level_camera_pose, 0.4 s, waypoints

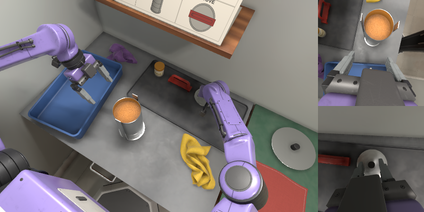R 256 753 447, 13 87 48, 96 0 -26, 45. L -188 575 352, 38 90 -20, -47 0 -88, 94. Base. Camera 798, 4 89 45, 100 -4 0
R564688362513587548596500474045 L453644338538590480453500412094 B500500500

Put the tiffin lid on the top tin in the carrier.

R564692363513586549596500473045
